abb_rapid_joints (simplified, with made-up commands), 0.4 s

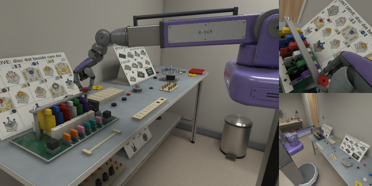R joints -7 85 106 6 -53 -10, 715 117 142, -9 -1 -100, 96 27 -9, 20, tips 16 29 122, 24 63 123, 6 64 123, -8 28 67, -17 30 58. Torso joints 704. Base. Camera 236 813 394, 30 -90 -32, -95 -32 2
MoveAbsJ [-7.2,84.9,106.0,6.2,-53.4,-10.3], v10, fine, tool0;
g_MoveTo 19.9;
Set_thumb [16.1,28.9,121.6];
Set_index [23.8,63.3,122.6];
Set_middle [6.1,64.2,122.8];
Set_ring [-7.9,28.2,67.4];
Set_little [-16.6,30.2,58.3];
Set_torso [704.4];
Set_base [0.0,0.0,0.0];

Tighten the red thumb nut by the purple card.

MoveAbsJ [-15.0,85.1,122.8,-26.4,-66.1,57.9], v400, fine, tool0;
g_MoveTo 5.2;
Set_thumb [15.7,44.9,115.7];
Set_index [22.2,54.2,120.8];
Set_middle [6.0,54.2,119.1];
Set_ring [-7.9,28.2,64.4];
Set_little [-16.6,31.2,57.3];
